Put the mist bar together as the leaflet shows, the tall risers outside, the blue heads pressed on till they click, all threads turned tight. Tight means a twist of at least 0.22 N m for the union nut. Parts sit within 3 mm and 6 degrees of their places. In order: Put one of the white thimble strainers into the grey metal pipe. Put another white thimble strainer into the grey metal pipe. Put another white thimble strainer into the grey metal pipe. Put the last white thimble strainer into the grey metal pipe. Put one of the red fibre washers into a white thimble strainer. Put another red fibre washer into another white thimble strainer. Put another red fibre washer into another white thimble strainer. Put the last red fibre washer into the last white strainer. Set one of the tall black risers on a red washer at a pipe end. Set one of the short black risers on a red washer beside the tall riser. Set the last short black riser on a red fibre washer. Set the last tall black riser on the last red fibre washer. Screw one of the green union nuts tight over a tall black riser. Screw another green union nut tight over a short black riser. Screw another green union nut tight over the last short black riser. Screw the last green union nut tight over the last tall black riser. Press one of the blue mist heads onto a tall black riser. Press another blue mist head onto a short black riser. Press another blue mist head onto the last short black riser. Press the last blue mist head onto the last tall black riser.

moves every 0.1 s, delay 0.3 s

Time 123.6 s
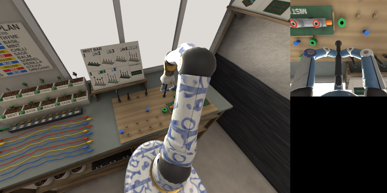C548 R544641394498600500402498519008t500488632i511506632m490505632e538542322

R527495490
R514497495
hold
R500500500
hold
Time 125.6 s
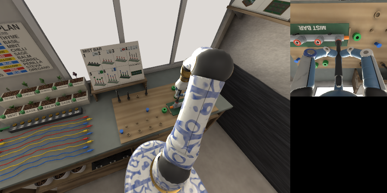C548 R559647388498600501402498519008t500488632i511506632m490505632e544542320

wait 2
Rt500504498i494496496m506496496
Rt500501499i498499499m502499499
Rt500499500i501500500m499500500
Rt500499500i501501500m499501500
Rt500498500i501501500m499501500
Rt500498500i502501500m498501500
Rt500497500i503502500m497501500
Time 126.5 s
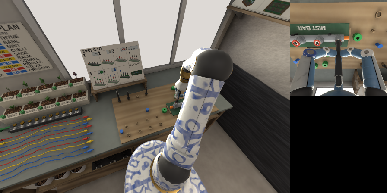C548 R559648388498600501402498519012t500485632i512507632m488507633e545542320

Ri502501500
Rm498502500
Ri501500500
R500498500t500498500i502501500m497502500
R500492500t500496500i504502500m496502500
R500482500
R500469499
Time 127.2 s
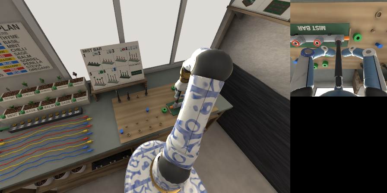C548 R559648388498600501402498519020t500482632i515509632m485509632e545542320

R500460500t500498500i502501500m498501500
R500455500
R498458500
R490473502
R479491505
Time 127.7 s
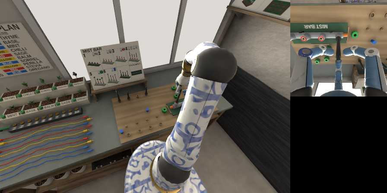C548 R559631388499600501402498519027t500478632i519511632m481511632e542538314

R466505509
R456512511
R451515512
R450516512
R450516512
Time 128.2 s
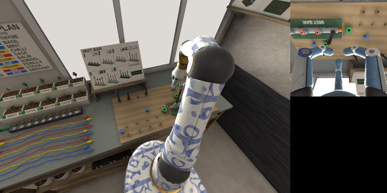C548 R546627392499600501402499519028t500478632i519511632m481511633e538537314

R450516512
R449517512
R450517512500500500500
R450517512
R450518512
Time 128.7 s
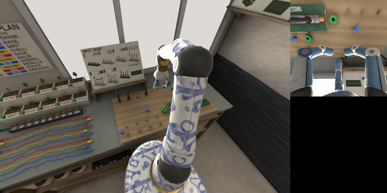C548 R517637398499600500402499519028t500478632i519511632m481511633e530541323

R451518511
R451518512
R450518512500499501500
R450518512
R452517511
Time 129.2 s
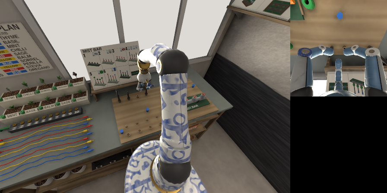C548 R494645404499600500402500519028t500478632i519511632m481511633e520550334

R455517510
R465514509
R475509506
R488504503
R496501501
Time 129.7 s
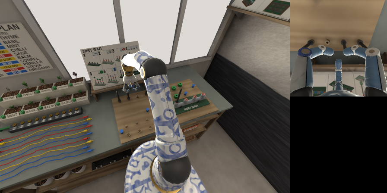C548 R470654409499600499402500519028t500478632i519511632m481511633e507562342

hold
hold
R499504499
R498510499
R499516500
R500520500
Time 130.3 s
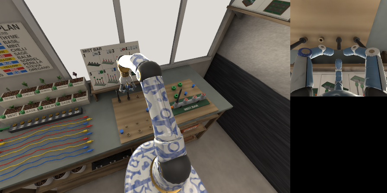C548 R467655410499600499402499519028t500478632i519511632m481511633e505565344

R500520500
R500520499
R500516500
R500512500t500503500i498499500m502499500
R500507500t500506500i496498500m504498500
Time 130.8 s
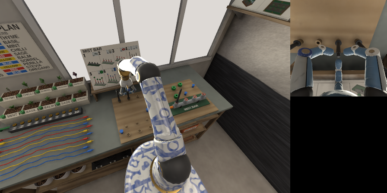C548 R466665410499600499402499519028t500478632i519511632m481511633e504568346

R500504500m504498500
Rt500504500i496498500m504498500
Rt500503500i496498500m504498500
Rt500503500i496498500m504498500
Rt500504500i496498500m504497500
